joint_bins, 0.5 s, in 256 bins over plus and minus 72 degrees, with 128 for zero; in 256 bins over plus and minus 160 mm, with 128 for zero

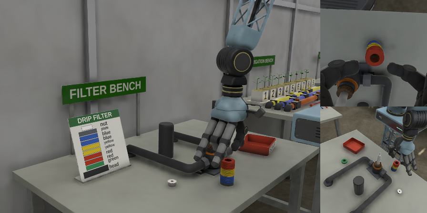R joints -33 21 16 141 -18 19 -28, 332 298 104, 1 0 -100, -5 100 0, 49, tips 0 -38 159, 30 115 165, 0 35 161, -30 115 165. Torso joints 510. Camera -202 1107 448, 70 -68 -21, -69 -72 1

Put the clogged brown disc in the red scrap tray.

153 112 134 119 145 152 93 83 128 128 128 128 129 128 128 128 128 128 129 128 128
